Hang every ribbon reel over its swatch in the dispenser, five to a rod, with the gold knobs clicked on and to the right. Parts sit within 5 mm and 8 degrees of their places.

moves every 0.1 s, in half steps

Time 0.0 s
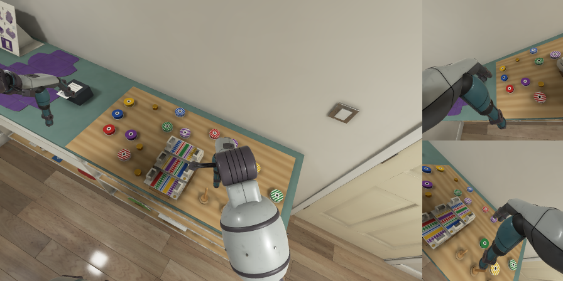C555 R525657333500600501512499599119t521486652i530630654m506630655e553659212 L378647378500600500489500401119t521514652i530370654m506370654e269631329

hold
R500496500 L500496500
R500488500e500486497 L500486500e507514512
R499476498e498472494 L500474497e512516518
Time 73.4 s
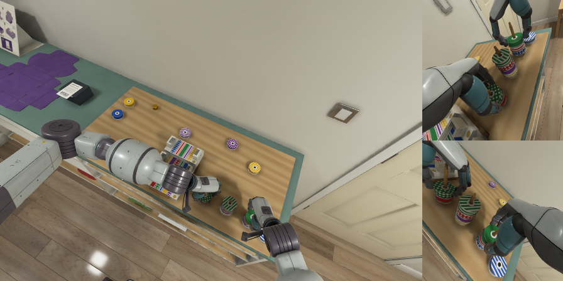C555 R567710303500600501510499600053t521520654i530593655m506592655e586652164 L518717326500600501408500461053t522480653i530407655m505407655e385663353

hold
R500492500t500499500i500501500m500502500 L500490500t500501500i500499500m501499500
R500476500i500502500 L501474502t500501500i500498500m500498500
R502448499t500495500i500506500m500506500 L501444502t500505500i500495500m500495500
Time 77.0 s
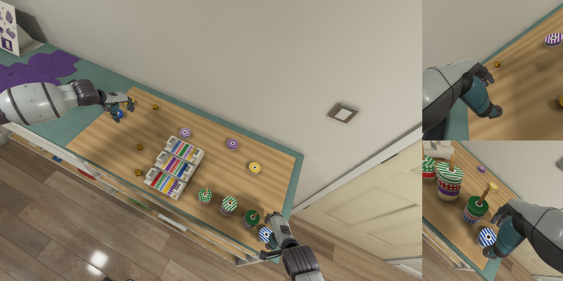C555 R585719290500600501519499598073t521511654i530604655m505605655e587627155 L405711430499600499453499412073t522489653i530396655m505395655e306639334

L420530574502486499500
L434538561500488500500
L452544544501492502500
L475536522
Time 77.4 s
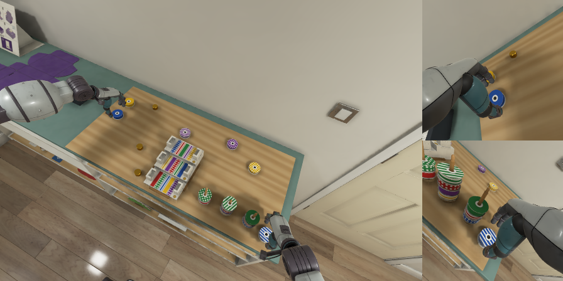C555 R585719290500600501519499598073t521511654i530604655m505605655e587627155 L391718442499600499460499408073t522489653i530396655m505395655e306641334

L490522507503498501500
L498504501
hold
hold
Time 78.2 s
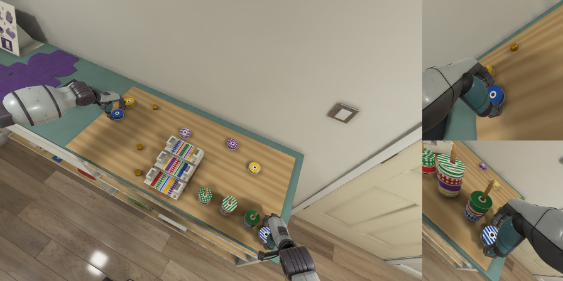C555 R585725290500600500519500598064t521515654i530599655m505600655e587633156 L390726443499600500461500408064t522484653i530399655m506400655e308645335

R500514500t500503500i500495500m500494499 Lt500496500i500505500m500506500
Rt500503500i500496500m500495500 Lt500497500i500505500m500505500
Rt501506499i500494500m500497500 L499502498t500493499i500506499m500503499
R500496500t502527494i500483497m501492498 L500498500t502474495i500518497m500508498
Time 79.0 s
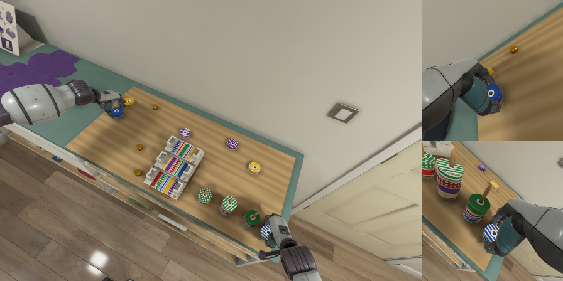C555 R585720290500600501519499598050t521523653i530594655m506594654e587628155 L391721442499600500460500408050t522477653i530406655m505406654e307642334

R494408501t502519497i500486498m500492499 L559446451500508500500t501483498i499514498m501507499
R493412503t501514498i500489499m500494499 L576462436498512501500t500488498i499511498m501505499
R494426505t501510499i500492499m500495499 L587472427498514501500t500491499i500508499m501504499e506492508
R495446504t501508499i499494499m500497499 L589472426497514499500t500493499i500506499m501503499e509492509
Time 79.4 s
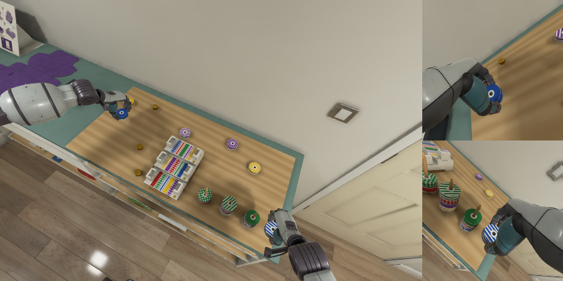C555 R584702290501600501519499598052t521521653i530594655m505594655e587615155 L405712430499600501454500411051t521479653i530407655m505407654e306640334

R496472502t501506499i499496499 L588474424499512498500t500494500i500504500m501502500e514496511
Rt501505499i499497499m501498499 L591472425499514498500
R500500500 L590474423498514501500t500493499i499505499
Rt501510499i500494499m501497499 L591474425498514501500t501492499
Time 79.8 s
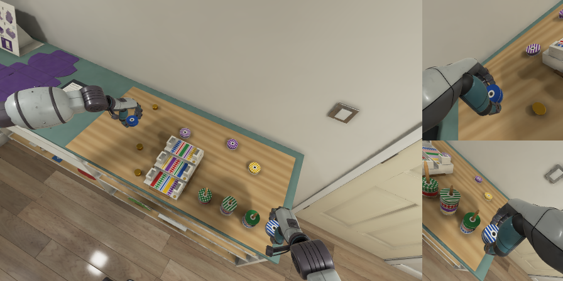C555 R583699290500600501519499598053t521520653i530594654m506593654e587613154 L420708417499600501447500415053t521480654i531407655m506406655e309640337

Rt501515498i500491499m500495499 L589474426500514500500t501494499i499504499
Rt501522497i500487498m500493499 L589474426500514500500t501492499i499505499e535502523
L586474425498514501500t501488498i499507499m500504499e539500526
Rt501519497 L589472426497514499500t501486498i499508499e544502528
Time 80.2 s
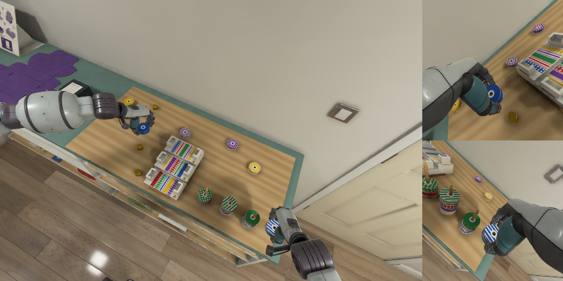C555 R583699290500600501519499598051t521522653i530593654m506593654e587613154 L441701401499600501438500421052t522479653i530407655m506406655e316641341

R500500500t501516497i499489498m500494498 L588476424497512499500i500509499e548506528
Rt501513498i499491499m500495499 L589472426500512500500t500488499e555506529
Rt501511498i500493499m500496499 L591474425500514500500e560506530
Rt501510498 L590478423500514500500e564508530
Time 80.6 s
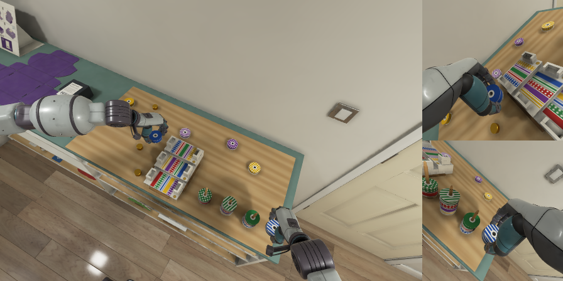C555 R583698291500600501519499598052t521521653i530594655m505593654e587613155 L459696386499600501431500427052t522479653i530407655m506407655e327643347

Rt501510499 L588480424499514498500t500490499i499507499e568508528
Rt501512499 L588482424499514498500t500491499i499506499m501503499e573508528
Rt501514498i499492499m501495499 L589482426500514500500t500492499i499505499e579508527
Rt501515498 L590486423498514501500t500493499e585508527
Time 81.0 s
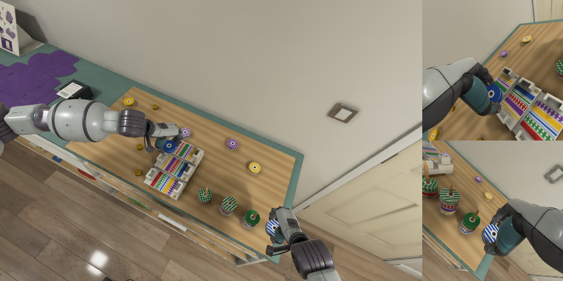C555 R583699290500600500519500598052t521521653i530593654m506593654e587613155 L476693370499600501425500434052t522479653i530407655m506407655e342644353

Rt501514498 L592484422500514500500e588506523
Rm500495499 L590484423500514500500t501490499e592506522
L590482423499514498500t501487498i500507499m500504499e594504518
Rt501513499 L588484424499514498500t501485498i500509499e596506513
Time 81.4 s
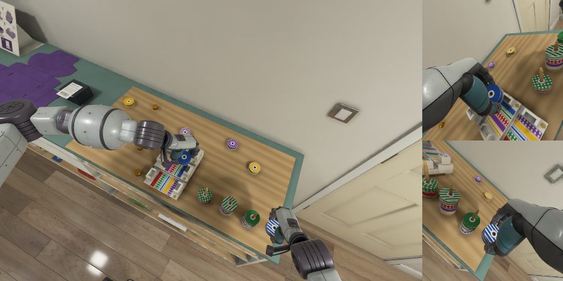C555 R583699290500600500519500598052t521521653i530594655m506593654e587613155 L495689355499600500419500442052t522480653i530407655m506407654e360645357

L590484423500514500500e599502509
L590486423500514500500t501487498e604500507
Rt500512498i500493499m500496499 L590490423500514500500t501488499i499508499e605500502
Rt500510498 L590494423499512498500t501489499i499507499e603502499
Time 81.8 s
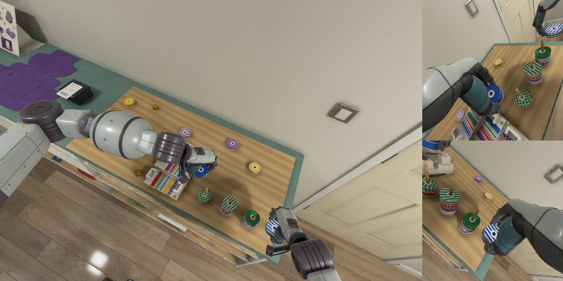C555 R583699290500600500519500598052t521521654i530593655m506593654e587613155 L513687340499600501414499450052t522479653i530407655m506407654e381646359

Ri500494499 L590492423499512498500
L590498423499514498500t501490499m500503500
Rt501513499i500493499 L590500423500514500500t500491499i499506499
Rt501514498i500492499m501495499 L587504427500514500500e598502479
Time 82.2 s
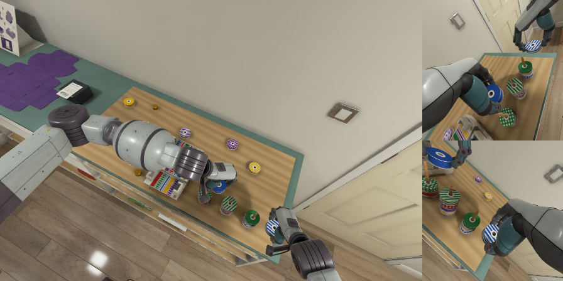C555 R583698291500600500519500598052t521521653i530593654m505593654e587613155 L531686325499600500409499458052t522479653i530407655m505407655e402647357

Rt501515498i500491499 L573508438501512497500e578500479
L553508453501508497500t500492499i500505499
Rt501513498i499492499m500495499 L526508475
Lt500493499m501502499
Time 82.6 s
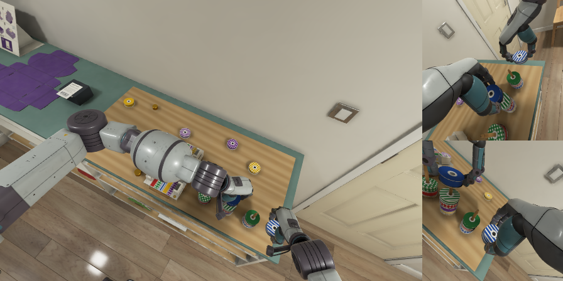C555 R584699290500600501519499598052t521521653i530593655m506593654e587613154 L543688314499600501407500463052t522479653i530407655m505407655e415647353

Rt501512499i499493499 Lt500492499m501503499
Rm500496499 Lt500490499i499507499
Rt501511499 L500500500t500487498i499508499m500504499
L502506499t501485498i499509499
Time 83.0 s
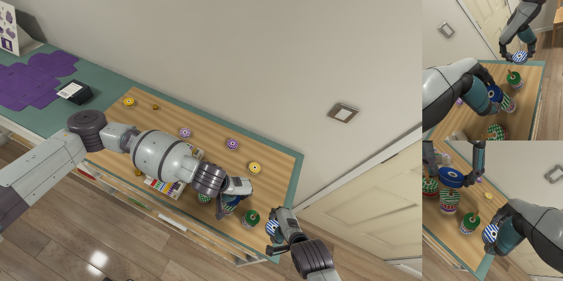C555 R583699291500600501519499598052t521521653i530593655m506593654e587613155 L543688315500600501407500463052t522480653i530407654m506407655e414647353

Ri500494499 L503520501
Rt501510499 L503534501t501487498
L500542500t500488499i500508499m501504499
L500544500t500489499
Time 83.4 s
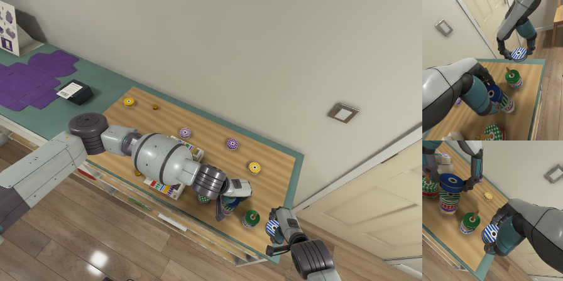C555 R583699290500600501519499598052t521521653i530593655m506593654e587613154 L543693315500600500407500463052t522479653i530407655m505407655e414650352

L500546500t500490499i500507499
L500536500m500503499
L500518500t500491499i499506499
Le501494502
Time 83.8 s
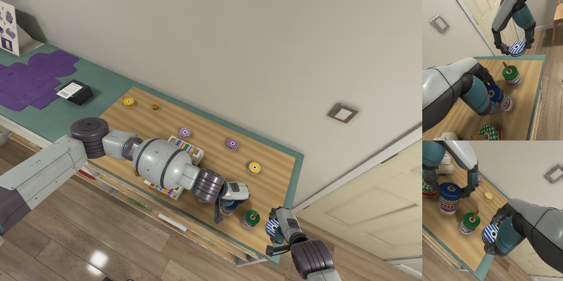C555 R584699291500600501519499598052t521521653i530593655m506593654e587613154 L543700315500600501407500463052t521479653i530407655m505407654e413655351

hold
hold
L500502500t500493499i500504499m501502499
L500504500t500498500i500502500m500501500
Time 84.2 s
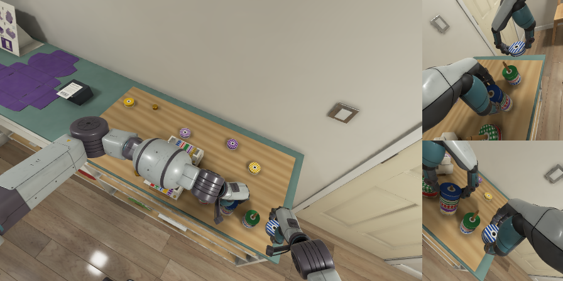C555 R583699290500600501519499598052t521521653i530593655m506593654e587613155 L543700315500600501407500463052t521480653i530407655m505407654e413654352

Lt500501500i500499500m500499500
L500498500
L498480501t500501500i500499500m500499500
R498496501500498500500 L497462503t500501500i500499500m500499500
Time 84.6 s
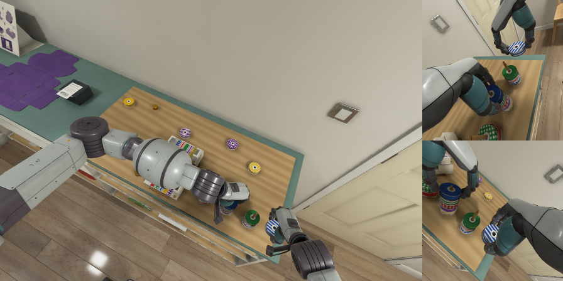C555 R583699291500600501519499598052t521521653i530593655m506593654e587613155 L543700315500600500407500463055t521481653i530406655m505405654e413654352

R493476503 L490442511t500503500i500497500m500497500
R484454508500498500500 L480438523500498500500t500506500i500493500m500493500
R472434515500496500500 L457450546500494500500t500508500i500490500m500491500e456466520
R457430522500494500500 L438472566500490500500t500505500i500493500
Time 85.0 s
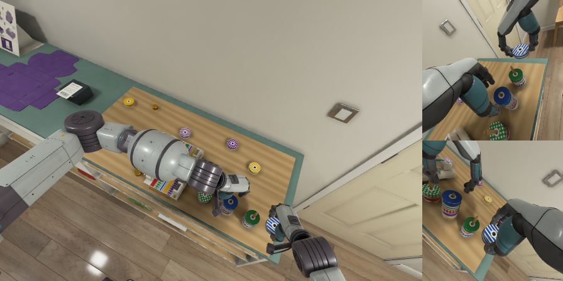C555 R581691292500600501518499598052t521521653i530593655m506593654e587612154 L539689319500600501408500462067t521486653i530399655m505399654e409648354

R441446534500492500500 L427488580498490501500
R424472542498490501500t500511498e508654541 L423500582498490501500
R413494549498488501500 L423506586501490502500e407494514
R403496556500486500500 L423506586501488502500e406492511
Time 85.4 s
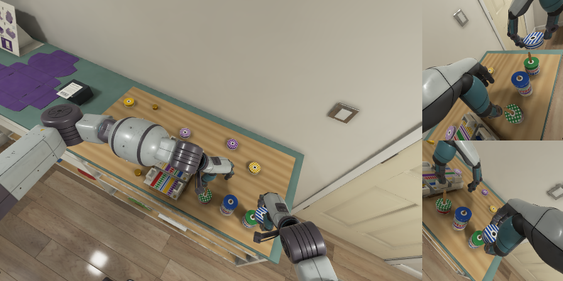C555 R567683299500600501511499599052t521521653i530593655m506593654e588636161 L524688335500600501411500455073t521489653i530396655m505396654e391647358

R394498558500486500500t501513499i499492499m500495499 L420506590500488500500e406492506
R391498559499486498500t501514499 L416512590498488501500e404498502
R391498559499486498500 L414512590500488500500e406496497
R393496558500484500500t501513498i500492499 L418512591500488500500e411496493
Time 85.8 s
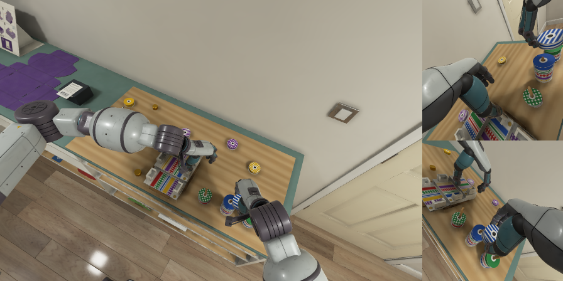C555 R546683311501600501501499600052t521521654i530593655m505593654e586662182 L507689353500600500415500448073t521489653i530396655m505395654e372646359

R394498558498484501500t501511498i500493499 L419512588500490500500e414496491
R396500557498486501500t500510499i500494499m501496499 L419514588501490502500e418496489
R405506553500488500500t500509499 L418512589501488502500e421494486
R421510543500490500500t500510499 L418510591500488500500e424492484
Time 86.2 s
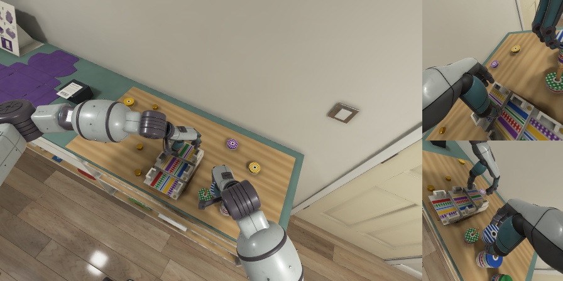C555 R525683322500600500491500600052t521521653i530593654m506593654e581674206 L491692371499600501419500442073t521489653i530396655m505395654e355645356

R446526527500492500500t501512498i500493499 L418512589500488500500e428492483
R471536513 L419514586500488500500e433494483
R491542504 L419510588500488500500e437492483
R500548500t501513499m500495499 L419514588500488500500e443494482
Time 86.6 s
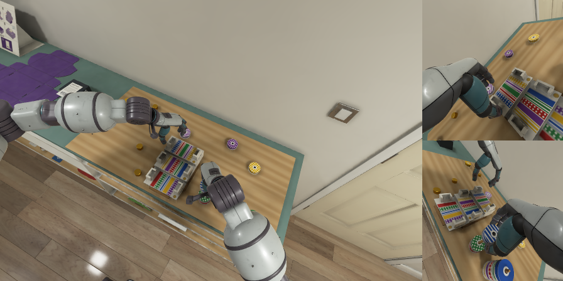C555 R518689326501600500488500599052t521521653i530593654m506593654e578679211 L474694388499600500424499435073t521489653i530396655m505395654e341643353

R500568500i499492499 L419518588500488500500e448496482
R501584502t501514499 L418518591503488501500e454494482
R500590500t501513498 L418524589501488502500e459498482
R502574499t501511498i500493499m500496499 L419522588500488500500e464498484
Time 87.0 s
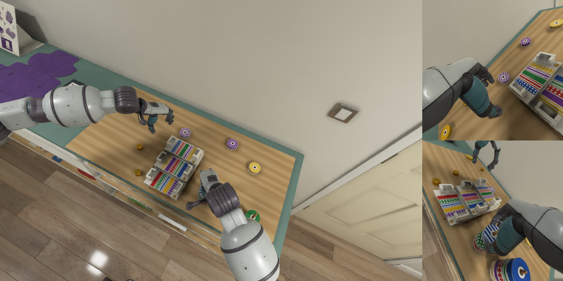C555 R518704326500600500488500599052t521521654i530593655m506593654e575684206 L458698406499600500429499429073t521489653i530396655m505395654e332642349

R499546498t501510499i500494499 L419524588500488500500e466498485
R499520498t501509499 L419524588502490499500e472500487
Rt501511499 L419522588503490501500e477498489
Rt501512498i500493499 L419524588500488500500e482500491
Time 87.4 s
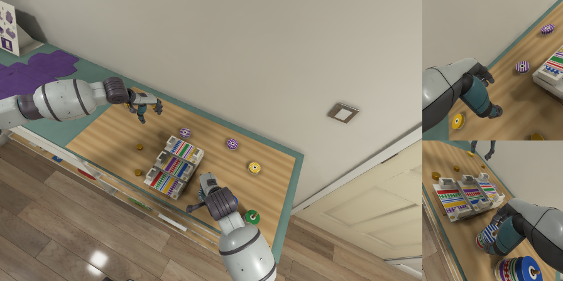C555 R518710326500600500488500599052t521521653i530593654m505593654e574686203 L441703424499600500435499424073t521489653i530396655m505395654e326642347

L419526588500488500500e489502494
R501500502 L419522588502488499500e491502495
Rt501513499m500495499 L419524586503488501500e497504497
Ri499492499 L419522586503488501500e503504501
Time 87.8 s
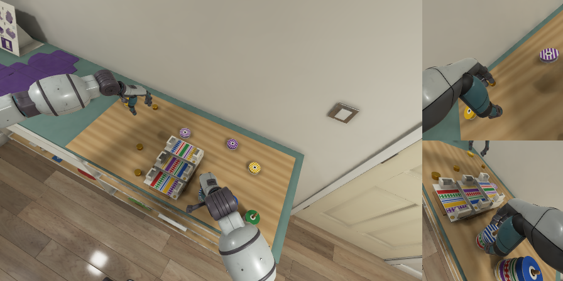C555 R518710326500600500488500599052t521521653i530593654m505593654e574686203 L425707441499600500441499419073t521489653i530396655m505395654e324642346

Rt501514499 L419524588501488502500e511506504
Rt501513498 L419524588501488502500e514506507
Rt501511498i500493499m501496499 L423526586502490499500e519508509
Rt501510499i500494499 L425532581502490499500
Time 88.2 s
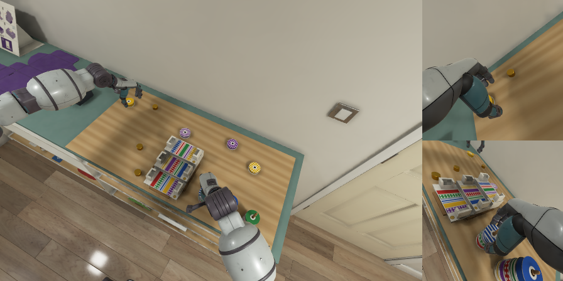C555 R518710326500600500488500599052t521521653i530593655m505593654e574687203 L411712456499600499447499415073t521489653i530396655m505395654e327644347

Rt500509499 L442538564503492501500
Rt500511499 L460542543503494501500
Rt501512498i499493499 L483532521
Rt501513498 L494514507501498502500
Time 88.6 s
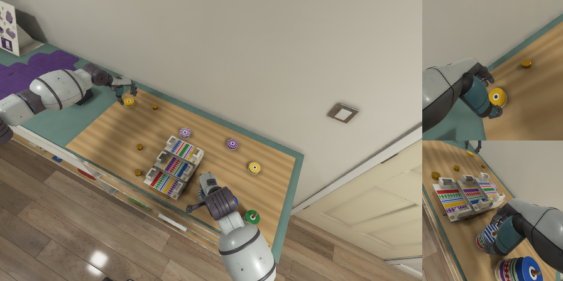C555 R518710326500600500488500599052t521521653i530593654m506593654e574686203 L400720468499600499451499413073t521489653i530396655m505395654e332647348

hold
Rm500495499 L502500499
Ri500492499
Rt500508499i500495499m500497499 L500510500t500496500i500502500m501503500
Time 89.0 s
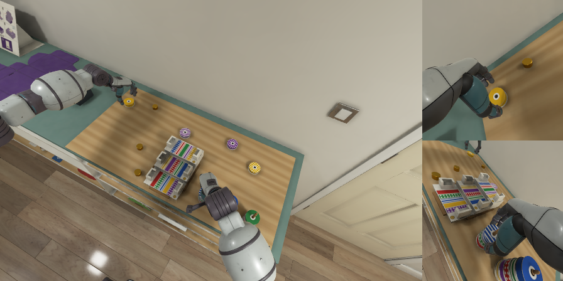C555 R518710326500600500488500599052t521521653i530593654m506593654e574686203 L400720468499600500452499413073t521489653i530396655m505395654e332647349

R500502500t500501500i500499500m500499500 L502526499t500492500i500506500m501506500
R500504500t500499500i500501500m500501500 L502540499t500489500i500509500m500509500
L502538499t500498500i500501500m500501500
R500494500t500499500i500501500m500501500 L500526500t501484498i500510499m500506499
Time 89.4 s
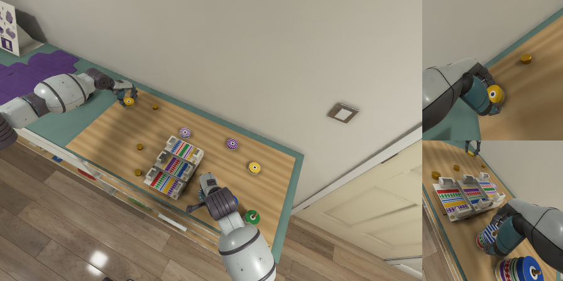C555 R518711326500600500488500599055t521519653i530594655m506594654e574687203 L400727468499600499451499413057t521480654i530403655m506402655e334650348

R500476500i500501500m500502500 Lt503466491i500522495m500512497
R500450500t500496500i500505500m500505500 Lt505449482i499535491m500519495
R500420500t500493500i500508500m500508500 Lt504457486i499530493m500516496
R498402505t500493500i500509500m500508500 L500494500t503463489i499527494
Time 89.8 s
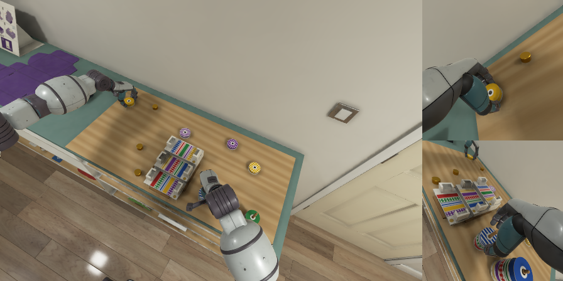C555 R518702326500600500488500599063t521516653i530599655m505599654e576684206 L400728468499600500451499413049t522474653i530405654m505404654e334651348

R497400512 L502476499t502469492i500523496m501513498
R491416528 L506456493t502476494i500518497m501511498
R482444552 L514442483500502500500t501482496i500513498m501508499e477470497
R473474576 L528444465500506500500t500489498i499508499m501506499e472470496
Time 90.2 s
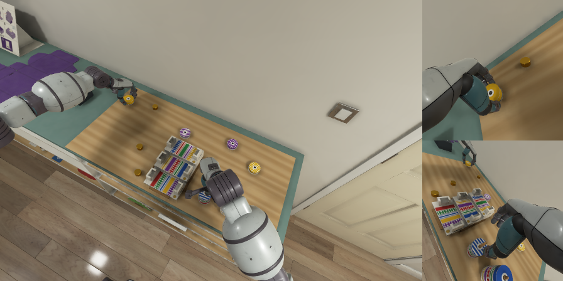C555 R516685331500600500488500599073t521511653i530605655m505604654e576680219 L401721466499600500451499413050t522475653i530406655m505404654e331648348

R468498598 L546452448500508500500t500495499i499505499m501504499e467476491
R465510611500502500500 L559468428500510500500t500496500i500503500m500503500e468486488
R463514616 L567474421499512498500e473490488
R462512614 L568472418499512498500t500490499i500506499m500504499e478490490
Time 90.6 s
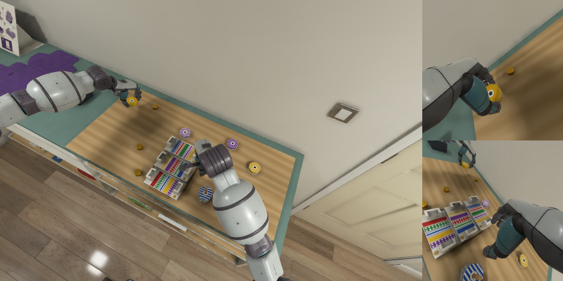C555 R510686353500600499489501599073t521511653i530605655m505604654e568682240 L412713454499600501446500416052t521478653i530405655m506405655e325644346

R462516612 L567476416497512499500t501486498i499508499m500505499e484492494
R464516613 L567476416498512501500t501487498
R463516616504502498500 L570474417497512499500t501486498m501505499
R465516615 L570476417497512499500t500488498
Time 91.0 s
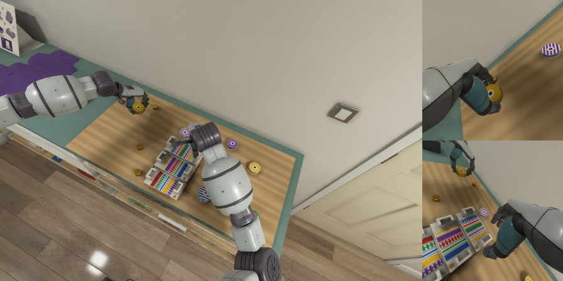C555 R502688375500600499489501599073t521511653i530605655m505604654e557682259 L426708437499600501439500421051t522477653i530406655m505405655e322643345

R462516614 L566478419497512499500t500489498i500507499
R464518613503502501500 L560478426500510500500m500505499e503494503
R464522613 L549482440500508500500t500490499i500506499e506492504
R468532607 L534488460t501489499e506494504
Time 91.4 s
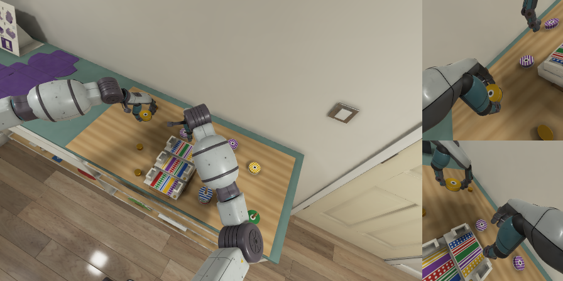C555 R495692398499600499490501600073t521511653i530605655m505604654e544678276 L438703423499600501434500425051t521477653i530406655m506405655e322642345

R471554595 L517496479497502499500t501488498i500507499
R476582577504502498500
R482598561 Lt500489498i499506499
R487600543
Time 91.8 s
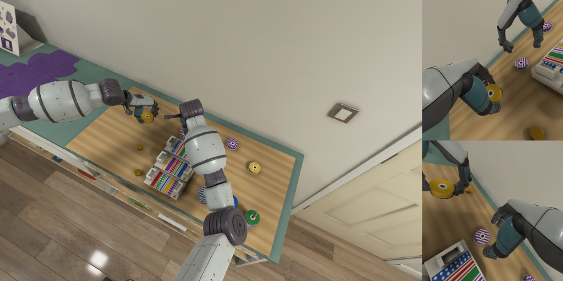C555 R490705415500600499491501600073t521511653i530605655m505604654e532678285 L440703420499600500433499425051t521477653i530406655m506405655e323642345

R494590525
R499566512e489518494 Lt501487498i500507499
R500534504e500510496
L500500500i500508499
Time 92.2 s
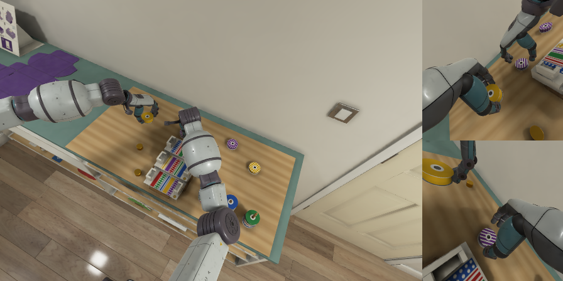C555 R489718418500600500491500600073t521511653i530605655m505604654e528681285 L440703420499600500433499426051t521477653i530406654m505405655e323642345

Lm501506499
hold
R500502500t500503500i500499500m500499500
R501518502t500507500i500495500m500495500
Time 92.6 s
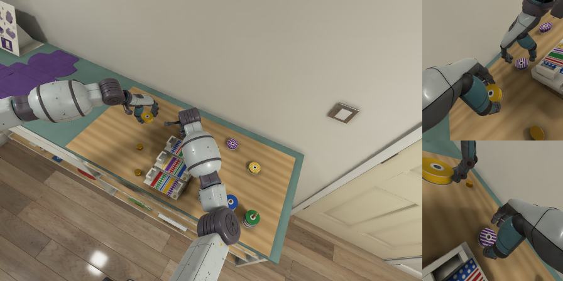C555 R489719418500600501491499600072t521512653i530605655m505604654e528682285 L440703420499600500433500426051t521477653i530406655m506405655e323642345

R501536502i500492500m500492500 Lt501488499i499507499m500505499
R500542500i500489500m500490500
R502534499t500504500i500495500m500495500
R501516502i500496500m500496500 Lt501489499i500506500
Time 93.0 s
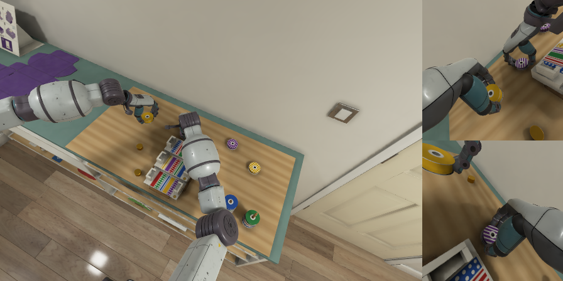C555 R489726419500600500491500600056t521518653i530595655m506594654e527684284 L440703420499600500433499426051t522477653i530406654m506405655e323642345

Rt500503500i500498500 Lt500490499
Rt501511499i500491499m500496499 Lt500491499i500505500m500504499
R501500497t502528494i499481496m501491497 Lt500492499i500504499
R501484497t503538490i499475494m501487496 Lt500494499i499503499m500503499
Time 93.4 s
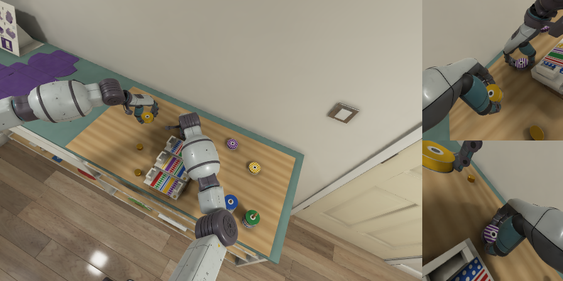C555 R489726419500600501491499600051t521521653i530593654m506593654e526684284 L440703420499600500433500426051t521478654i530406655m505405655e323642345

R503464497t503532492i499479495m501489497 Lt500495499i499502499
R508434490t502528494i499480496m500488498
R516414477t502522496i500484497m500491499 Lt500490498i500505499m501504499
R526406461500502500500t501517497i500487498m500493499 Lt501486498i500508499m501505499
